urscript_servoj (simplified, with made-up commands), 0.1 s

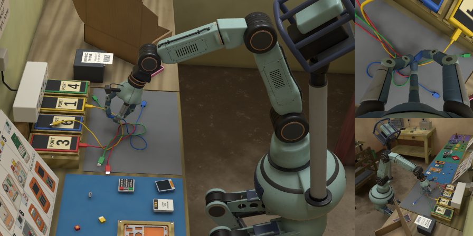R joints -1 7 94 2 43 92, 581 16 54, 38 4 -92, -3 -100 -5, 15, tips 0 -9 146, 25 14 146, -6 4 146. Torso joints 20. Base. Camera 556 1529 1227, -9 -79 -61, -99 5 9
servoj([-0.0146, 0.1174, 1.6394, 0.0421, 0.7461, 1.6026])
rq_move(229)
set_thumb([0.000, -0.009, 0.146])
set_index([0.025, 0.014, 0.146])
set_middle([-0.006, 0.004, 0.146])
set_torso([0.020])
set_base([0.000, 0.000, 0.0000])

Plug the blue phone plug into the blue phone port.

servoj([-0.0555, 0.1213, 1.6688, -0.0239, 0.6285, 1.4546])
rq_move(254)
set_thumb([0.000, -0.002, 0.142])
set_index([0.016, 0.009, 0.143])
set_middle([0.003, -0.003, 0.140])
